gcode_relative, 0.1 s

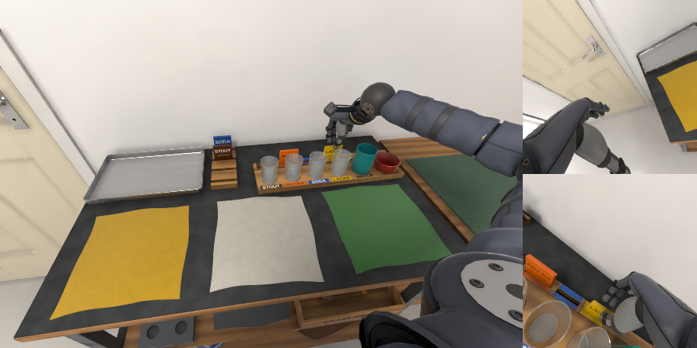R 545 -535 94, 2 -1 -100, 95 -32 3, 16, tips 15 31 124, 24 62 125, 6 62 125, -10 40 66, -22 39 59. L 465 396 226, 0 0 -100, -100 0 0, 96, tips 15 12 123, 21 -106 124, 4 -106 125, -13 -107 122, -28 -104 102. Base. Head -29 43. Camera 123 -40 524, 64 -35 -68, -48 -88 0

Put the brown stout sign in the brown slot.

T1 G91 G1 X2.7 Y5.2 Z11.1 A0.0 B0.0 C0.0 S16.1
